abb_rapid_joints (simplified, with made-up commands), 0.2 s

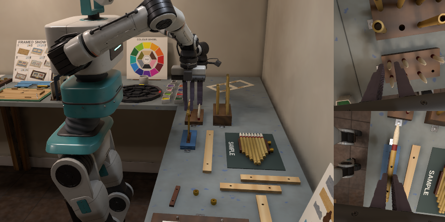R joints 116 0 -121 92 -61 62 -10, 409 32 153, 0 -1 -100, 100 -4 0, 11. L joints 98 59 -117 99 -89 69 -144, 454 337 67, -1 0 -100, -4 -100 0, 24. Torso joints 393. Base. Camera 447 -1201 628, -9 92 -37, 100 9 -3
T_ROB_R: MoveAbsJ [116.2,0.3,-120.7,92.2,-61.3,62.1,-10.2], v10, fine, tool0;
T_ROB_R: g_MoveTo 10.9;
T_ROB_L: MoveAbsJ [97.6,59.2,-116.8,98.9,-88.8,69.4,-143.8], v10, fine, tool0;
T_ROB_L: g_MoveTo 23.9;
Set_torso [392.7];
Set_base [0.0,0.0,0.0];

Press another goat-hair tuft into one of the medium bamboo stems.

T_ROB_R: MoveAbsJ [116.2,0.2,-120.8,92.4,-61.5,61.8,-9.9], v10, fine, tool0;
T_ROB_R: g_MoveTo 0.1;
T_ROB_L: MoveAbsJ [94.3,58.3,-117.4,97.8,-91.0,65.8,-143.1], v150, fine, tool0;
Set_base [0.1,0.0,0.0];
